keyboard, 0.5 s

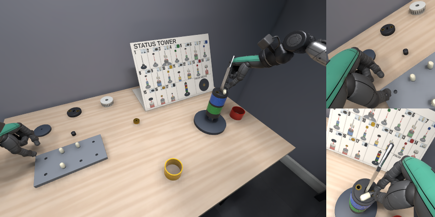R 252 302 478, -27 96 -11, -39 0 92, 0, tips 14 40 124, 18 51 126, 7 44 68, -10 42 61, -21 40 55. L -381 429 273, 27 96 9, 30 0 -95, 13, tips 15 -27 125, 15 -66 126, 6 -44 74, -10 -40 66, -21 -39 60. Base. Head -16 32. Camera 1255, 3 67 74, 100 -5 0

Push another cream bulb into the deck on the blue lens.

R> f8 thumb 0 4 -2 index 0 -3 -2 middle 0 0 1
